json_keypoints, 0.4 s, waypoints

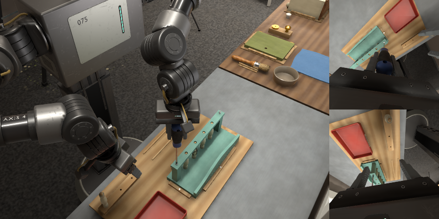R 458 -210 205, -4 31 -95, -99 -13 0, 84. L 525 -66 276, 0 0 -100, -70 -71 0, 33. Base. Camera 860 -433 925, -49 47 -74, 71 71 -2
{"right": {"points": [462.5, -247.0, 319.4, 509.6, -203.4, 205.3, 406.0, -216.8, 205.2]}, "left": {"points": [524.4, -65.7, 396.3, 506.3, -84.2, 276.2, 543.3, -46.8, 276.4]}, "base": [0.0, 0.0, 0.000]}

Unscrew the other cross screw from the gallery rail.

{"right": {"points": [463.6, -247.1, 319.0, 510.5, -203.5, 204.9, 406.9, -216.9, 204.9]}, "left": {"points": [523.3, -65.5, 393.3, 524.0, -75.9, 273.3, 522.6, -56.0, 273.2]}}
